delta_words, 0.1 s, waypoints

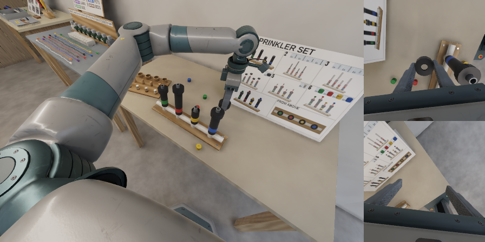R 565 144 239, 0 100 0, 9 0 -100, 128. L 194 420 454, 1 100 1, -31 1 -95, 50. Base. Camera 562, 0 77 64, 100 0 0

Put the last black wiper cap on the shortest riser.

R right 0 tipaway 0 L left 80 up 20 near 10 tipnear 1 ccw 14 tipleft 1 close 6 B500499500
